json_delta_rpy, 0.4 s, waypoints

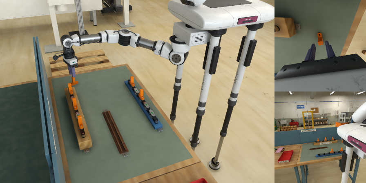R 876 -231 940, 0 0 -100, 29 -96 0, 32. Base. Camera 997 1178 1738, -31 -76 -57, -93 37 1

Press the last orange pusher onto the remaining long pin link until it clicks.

{"arm": {"position": {"x": -0.3, "y": -1.0, "z": -12.9}, "rotation": {"roll": -0.1, "pitch": -0.1, "yaw": 0.0}}, "base": {"forward": 0.0, "left": -0.2, "turn_left": 0.0}}
